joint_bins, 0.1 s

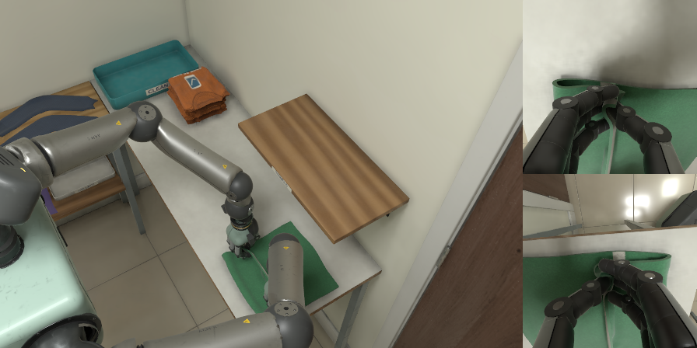R joints 82 17 -116 77 -59 -5 -28, 563 -108 796, 6 0 -100, -100 2 -6, 2, tips 0 -8 145, 23 -3 145, 0 11 149, -23 3 146. L joints 81 16 -115 75 -59 -4 -30, 569 99 794, 6 0 -100, 100 0 6, 2, tips 0 6 145, 23 1 144, 0 -13 149, -23 -2 145. Torso joints 794. Base. Camera 179 -581 2130, 34 52 -78, 84 -54 1

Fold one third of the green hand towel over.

128 128 128 127 128 128 127 0 128 120 130 128 135 129 128 135 129 128 135 129 128 127 128 127 128 129 127 0 128 137 130 128 121 129 128 121 129 128 121 129 128 128 128 128
